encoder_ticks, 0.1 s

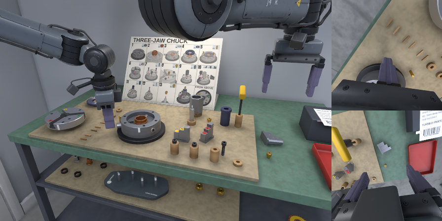R joints -12 -10 35 110 -17 -95 -20, 300 -400 186, 0 0 -100, 0 -100 0, 94. L joints -7 24 -51 94 -26 -69 20, 203 92 51, 0 0 -100, 85 52 0, 0. Torso joints 786. Base. Camera -302 -285 382, 85 31 -43, 33 -94 -2
1917,1932,2450,3303,1859,964,1819,94,1969,2318,1471,3116,1750,1264,2275,0,786,0,0,2048

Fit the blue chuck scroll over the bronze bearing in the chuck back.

1917,1932,2450,3303,1860,964,1819,94,1972,2312,1472,3112,1749,1262,2274,0,786,0,0,2048
